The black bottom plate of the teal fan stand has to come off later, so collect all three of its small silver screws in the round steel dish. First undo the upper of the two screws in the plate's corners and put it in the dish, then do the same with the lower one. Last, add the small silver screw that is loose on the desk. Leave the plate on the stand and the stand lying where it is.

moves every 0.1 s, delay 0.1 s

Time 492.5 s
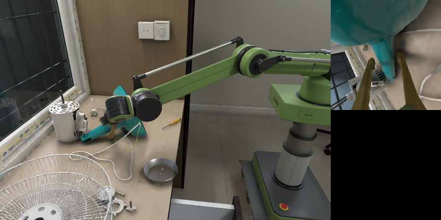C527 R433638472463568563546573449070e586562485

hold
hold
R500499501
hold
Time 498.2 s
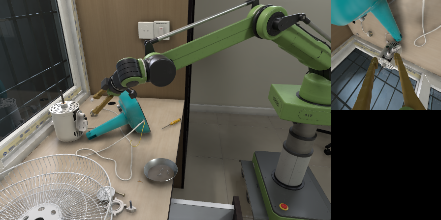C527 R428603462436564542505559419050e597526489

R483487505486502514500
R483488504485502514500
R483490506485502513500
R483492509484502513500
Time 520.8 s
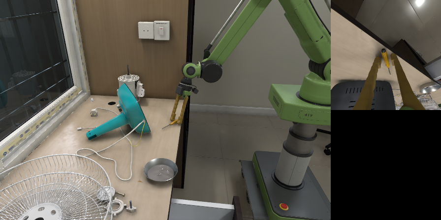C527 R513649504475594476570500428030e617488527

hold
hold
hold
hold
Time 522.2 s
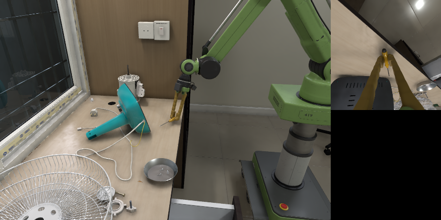C527 R511645505477594475575500433012e619487528

R490499504500490500500
R490500504500490501500
R490500504500491501500
R492504504500493500500
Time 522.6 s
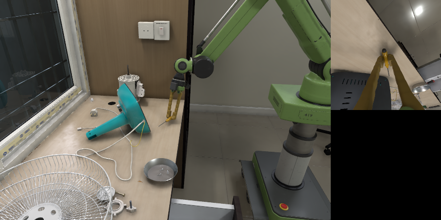C527 R507645506481594471583500445012e616490530

R494507503500494500500
R496509502
R499508501
hold
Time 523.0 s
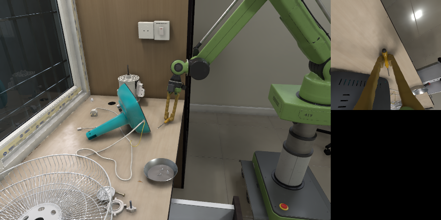C527 R505648507483594470587500451012e612493531

hold
hold
R500500501
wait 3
R500499501500500500518
hold
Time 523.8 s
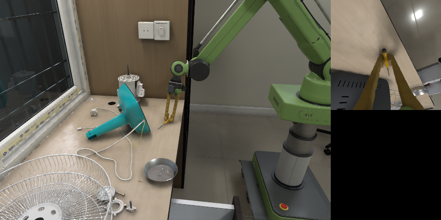C527 R505649507483594470587500450012e611494531

hold
hold
hold
hold
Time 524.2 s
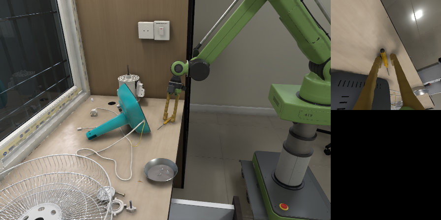C527 R505649507483594470587500450030e612494531

hold
hold
R502488503
R504474505500500500530
R509461505
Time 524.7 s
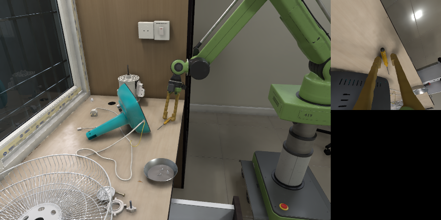C527 R505646508483594470587500450030e613493531

R513455503
R521451500
R526451498
R527454496
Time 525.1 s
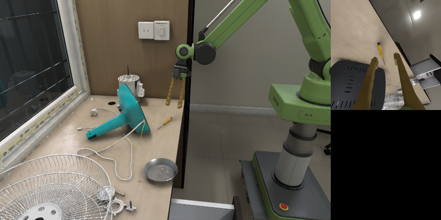C527 R512627508483594471587500450054e626481531

R525457496
R520467497
R513478498
R506489499
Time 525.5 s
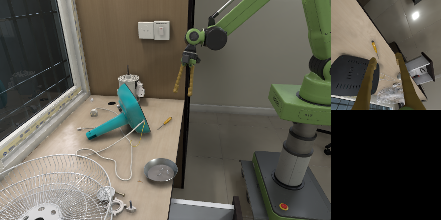C527 R521611506483594471587501450060e643471530

hold
hold
hold
R500499502
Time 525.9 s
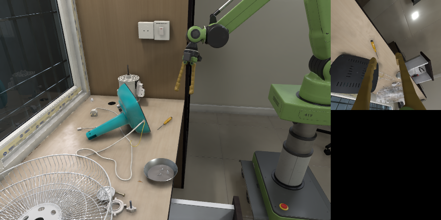C527 R522609506483594470587500450060e646469530

hold
hold
hold
hold
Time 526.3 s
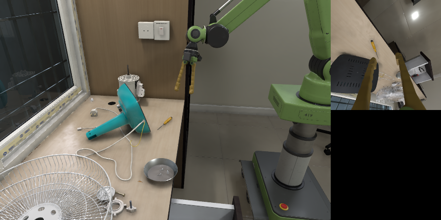C527 R522609506483594470587500450060e646469530

hold
hold
hold
hold
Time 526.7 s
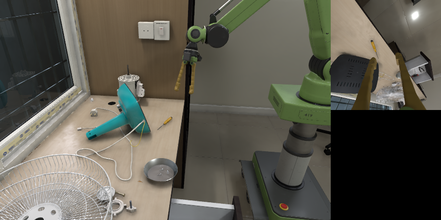C527 R522609506483594470587500450060e646469530

hold
hold
hold
hold
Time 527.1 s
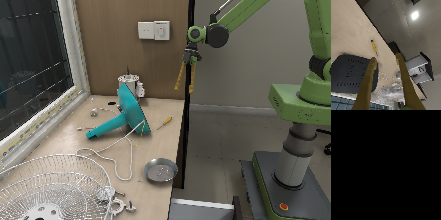C527 R522609506483594470587500450060e646469530

done
